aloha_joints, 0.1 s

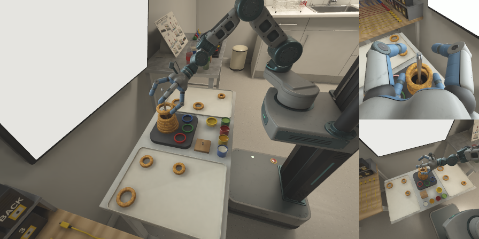R joints 64 -76 40 104 -39 -14 101, 631 164 194, 50 73 -47, 39 -67 -63, 103, tips 0 -53 157, 53 0 158, 0 69 157, -69 0 157. Torso joints 580. Base. Camera 351 716 632, 25 -69 -67, -96 -29 -6
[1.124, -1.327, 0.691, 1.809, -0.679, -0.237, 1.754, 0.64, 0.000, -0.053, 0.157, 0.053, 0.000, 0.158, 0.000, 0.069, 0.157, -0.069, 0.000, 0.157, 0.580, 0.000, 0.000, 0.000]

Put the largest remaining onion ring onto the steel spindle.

[1.148, -1.353, 0.775, 1.778, -0.685, -0.280, 1.721, 0.55, 0.000, -0.053, 0.157, 0.053, 0.000, 0.158, 0.000, 0.063, 0.158, -0.063, 0.000, 0.158, 0.581, 0.000, 0.000, 0.000]
